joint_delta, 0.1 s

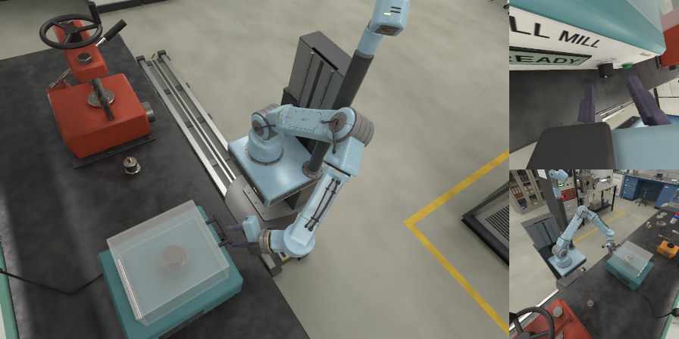R joints -96 46 -48 106 -50 62 46, 406 342 65, 65 -55 -51, -1 -69 73, 44. Torso joints 431. Base. Camera 595 599 923, -36 -44 -82, -84 53 9

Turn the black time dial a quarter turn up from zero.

R516507499515499465520495
